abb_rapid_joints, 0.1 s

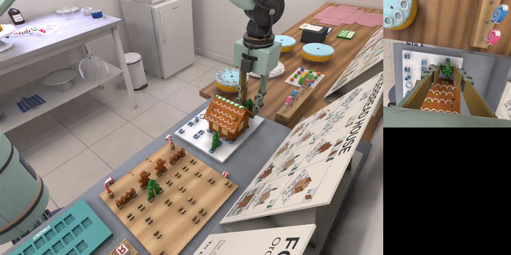R joints 36 53 73 0 54 -36, 801 -553 965, 0 0 -100, 1 -100 0, 41. Torso joints 160. Base. Camera 178 -880 1494, 52 53 -67, 67 -74 -6
MoveAbsJ [35.7,52.8,73.4,0.0,54.0,-36.3], vmax, fine, tool0;
g_MoveTo 40.7;
Set_torso [159.6];
Set_base [0.0,0.0,0.0];

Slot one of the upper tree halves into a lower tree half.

MoveAbsJ [35.6,53.1,73.6,-0.1,53.5,-36.3], vmax, fine, tool0;
g_MoveTo 39.0;
Set_base [0.2,0.0,0.0];
